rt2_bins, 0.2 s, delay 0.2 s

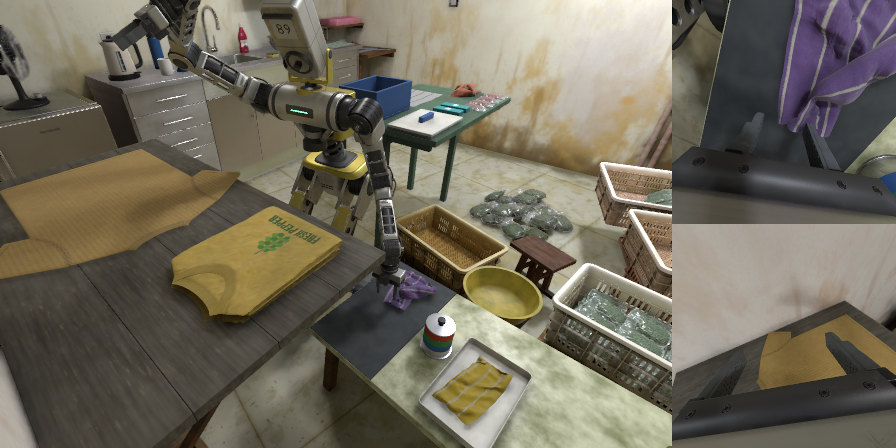R 515 -226 900, 81 -35 -46, -39 -92 1, 110. L 146 393 49, 0 0 -100, 0 100 0, 55. Base. Camera 1018 773 1003, -68 -47 -56, -56 83 -2

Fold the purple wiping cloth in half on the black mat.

0 128 128 128 128 128 128 0 125 146 126 128 128 128 229 128 128 128
